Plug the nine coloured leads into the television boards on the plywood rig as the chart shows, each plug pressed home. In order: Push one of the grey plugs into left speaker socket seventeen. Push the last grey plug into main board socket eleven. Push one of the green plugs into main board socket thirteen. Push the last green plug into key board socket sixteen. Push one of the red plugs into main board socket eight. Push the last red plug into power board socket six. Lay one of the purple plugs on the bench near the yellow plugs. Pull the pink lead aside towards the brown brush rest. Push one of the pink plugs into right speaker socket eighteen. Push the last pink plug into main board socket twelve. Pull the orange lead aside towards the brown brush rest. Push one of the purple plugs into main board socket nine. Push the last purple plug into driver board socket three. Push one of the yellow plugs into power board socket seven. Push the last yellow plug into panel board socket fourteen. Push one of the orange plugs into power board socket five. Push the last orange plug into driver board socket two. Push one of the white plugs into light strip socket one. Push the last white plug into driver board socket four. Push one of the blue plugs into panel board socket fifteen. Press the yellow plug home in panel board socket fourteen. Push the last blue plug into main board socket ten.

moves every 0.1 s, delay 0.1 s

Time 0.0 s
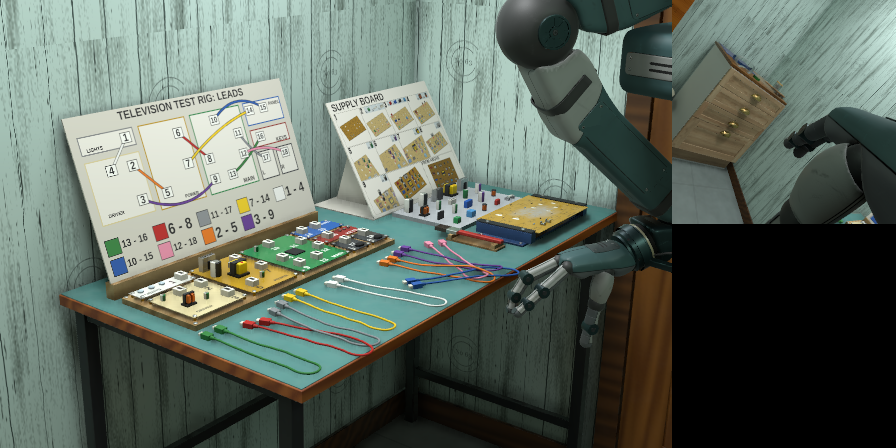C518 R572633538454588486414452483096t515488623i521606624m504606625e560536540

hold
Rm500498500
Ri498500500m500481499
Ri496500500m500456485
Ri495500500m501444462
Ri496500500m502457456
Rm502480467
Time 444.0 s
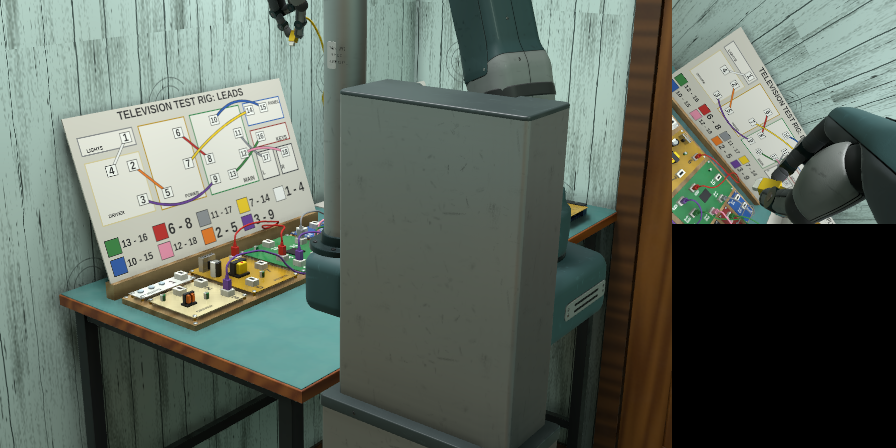C518 R483551663519596523423500564002t517535624i516559626m506545562e540498558

R501500499
hold
hold
hold
hold
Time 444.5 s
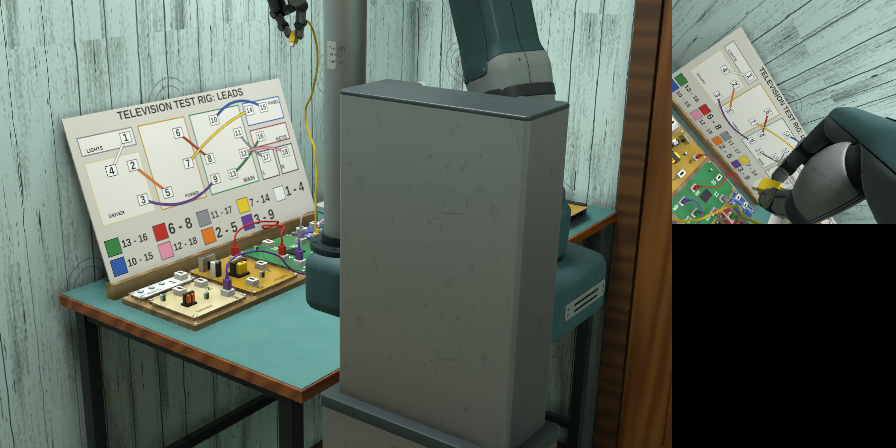C518 R483551663519596523423500564002t517534624i516559626m506545562e540498558

hold
B504500499
B515500498
B530500495
B539500494
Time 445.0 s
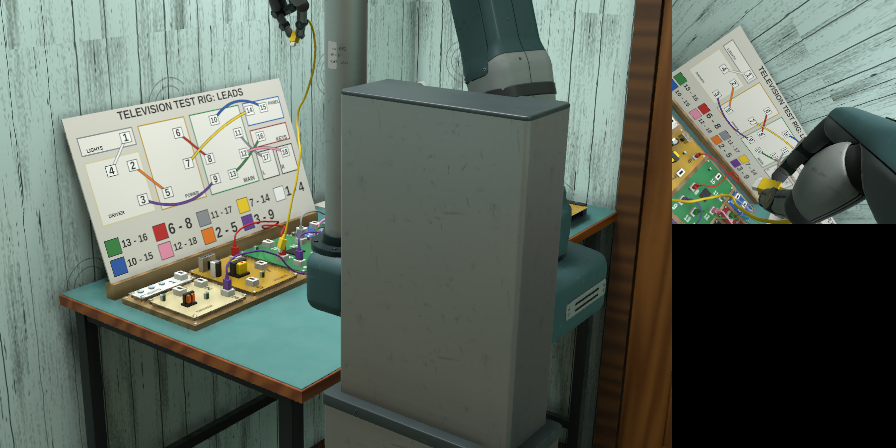C518 R487551667519595523424500564002t517534624i516559626m506545562e544498562

B536500494
B523500496
hold
hold
hold
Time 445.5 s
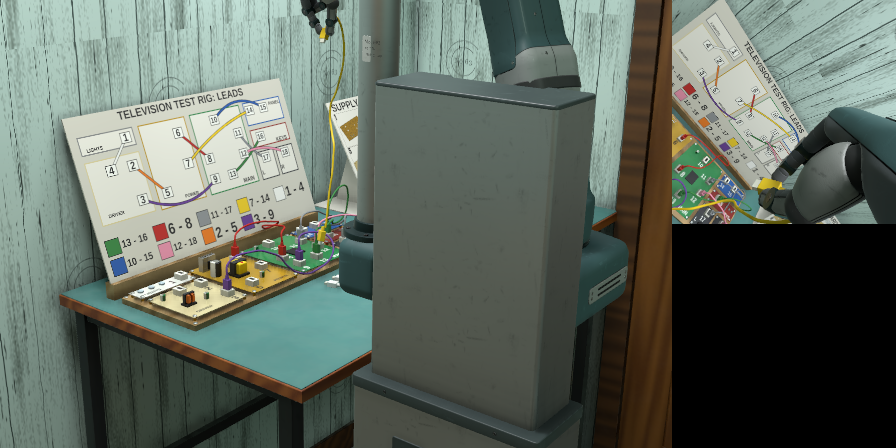C518 R496551677519596522424500565002t517534624i516559626m506545562e551498570

hold
hold
hold
hold
R487503475497500503500t499507498
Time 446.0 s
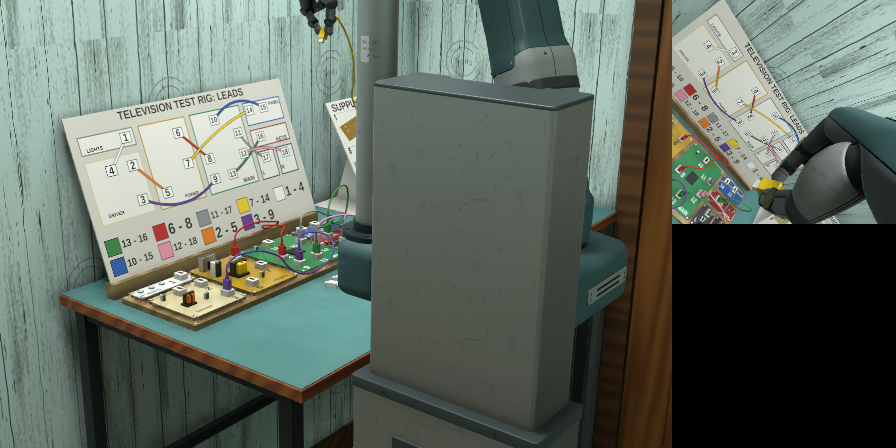C518 R495551676519596522424500565002t517534624i516559626m506545562e551498570

R473506449494500505500
R466506434492500506500
R465506434492500506500t500509497i501491497
R465507436492499506500t501511497i502489497
R464508435491499506500t501512496i502488496
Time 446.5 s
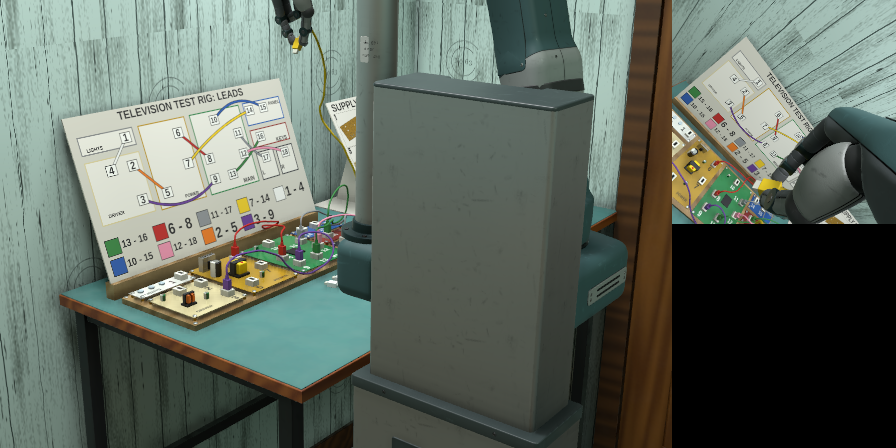C518 R479555648509599511424500565002t516535624i516559626m506545562e555495557

R463507432491499506500t501514496i502486495
R465506437492499506500t502515495i503484494
R476504458495499504500t502516495
R489502481497500502500
hold
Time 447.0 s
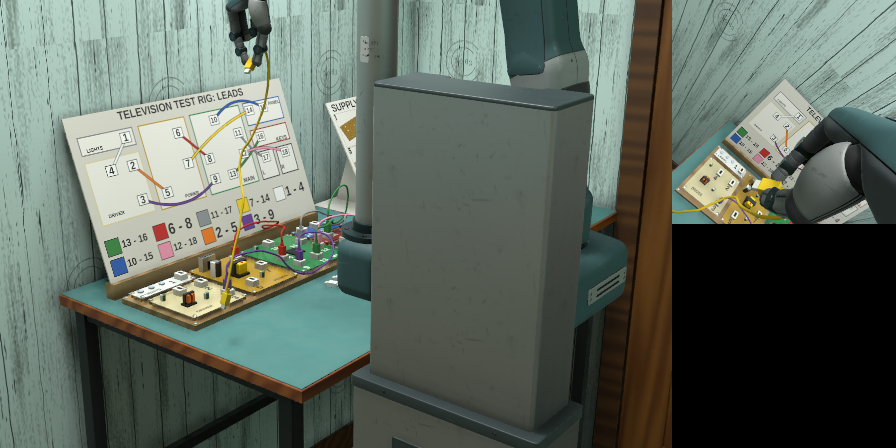C518 R466557624501600502423500563001t516535624i517559626m506545562e557494551

Rt501510497i501489496
Rt501506498i500493497
hold
Ri500493498
hold
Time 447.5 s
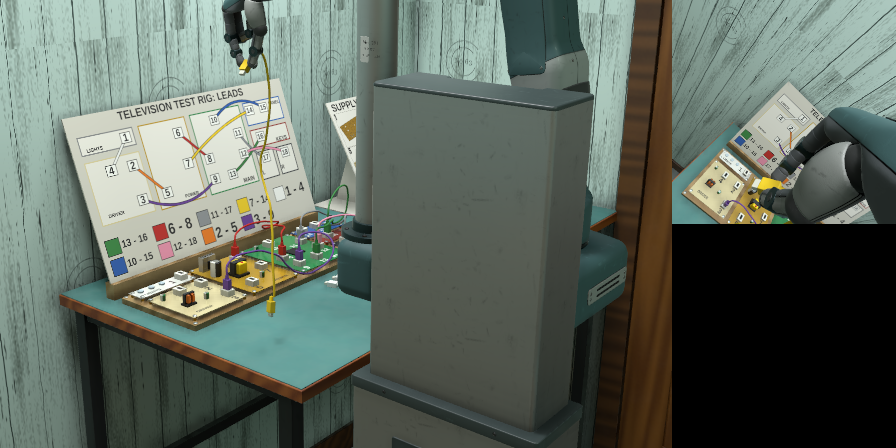C518 R465558624501600501423500564003t517534624i516559625m506545562e557494551

hold
hold
hold
hold
hold
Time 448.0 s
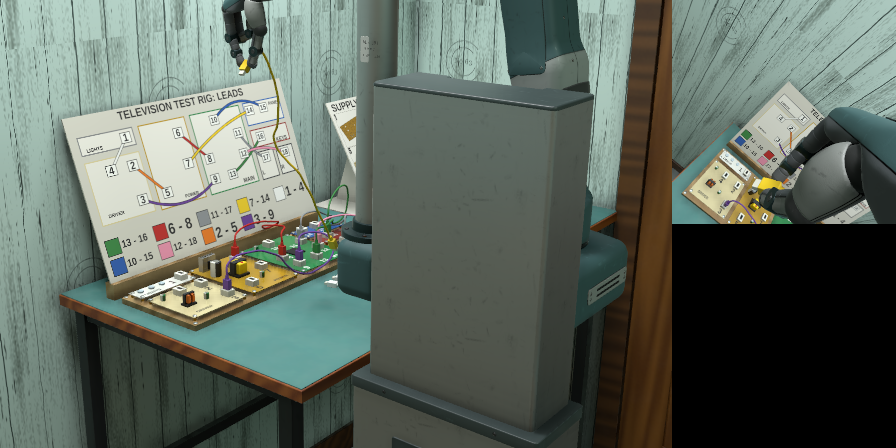C518 R465558624501600500423500564002t517535624i516559626m506545562e557494551

hold
hold
hold
hold
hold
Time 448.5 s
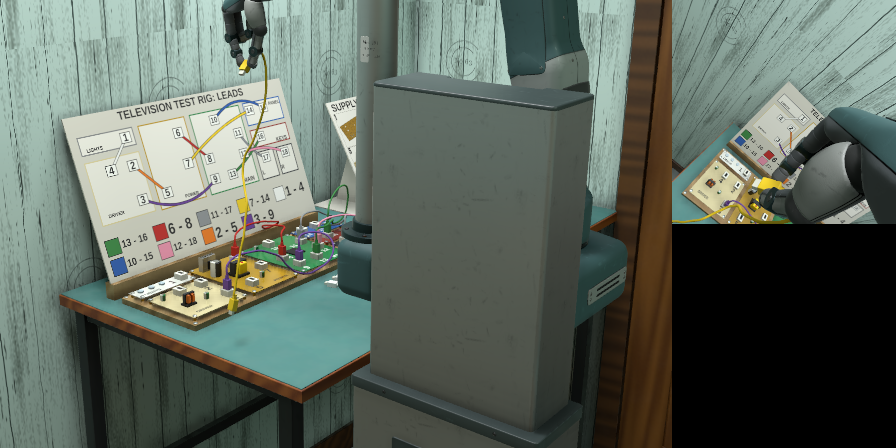C518 R465558624501600500423500564002t517535624i516559626m506545562e557494551

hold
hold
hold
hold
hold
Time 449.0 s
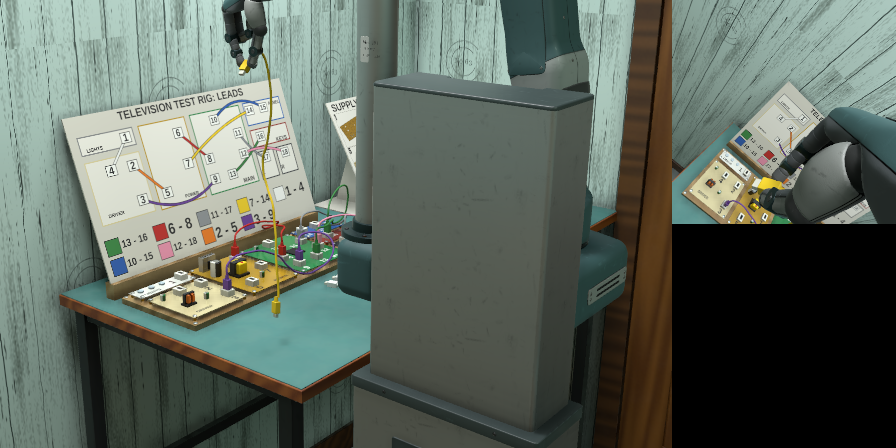C518 R465558624501600500423500564002t517535624i516559626m506545562e557494551

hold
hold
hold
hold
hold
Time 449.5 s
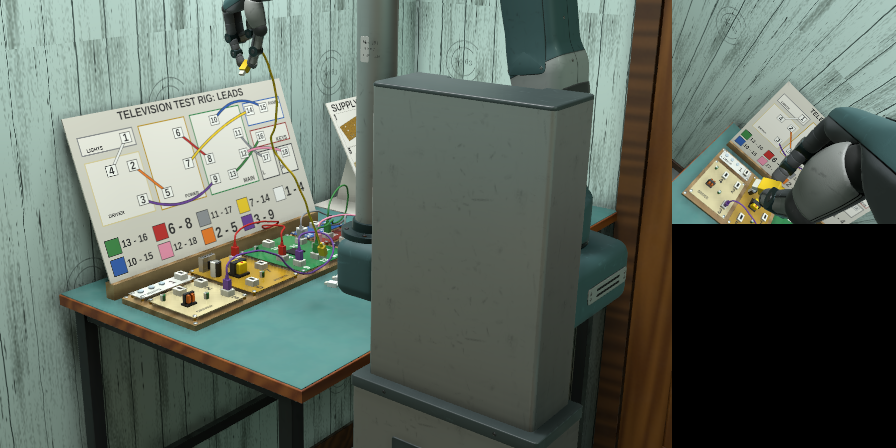C518 R465558624501600500423500564002t517535624i516559626m506545562e557494551

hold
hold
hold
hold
Rt499507498
